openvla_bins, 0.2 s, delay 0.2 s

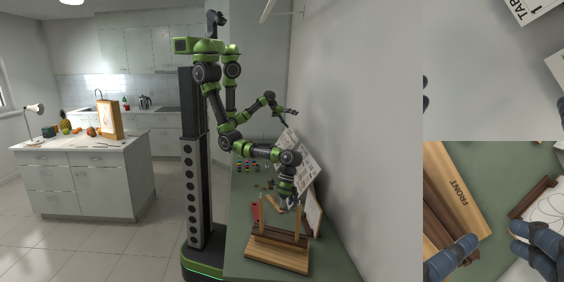R 351 296 1048, 28 83 48, 65 -53 54, 31, tips 0 -24 146, 12 24 147, -12 24 147. L 575 -153 1680, 75 60 -29, -15 57 81, 126, tips 0 75 145, 12 -74 147, -12 -74 147. Base. Camera 1618, -3 -95 -32

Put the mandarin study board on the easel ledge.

136 125 133 134 174 133 3 128 133 126 128 124 127 128 124 127 128 128 128 128 128 128 255 128 128 128 128 128 128 128 128 128 128 128 128
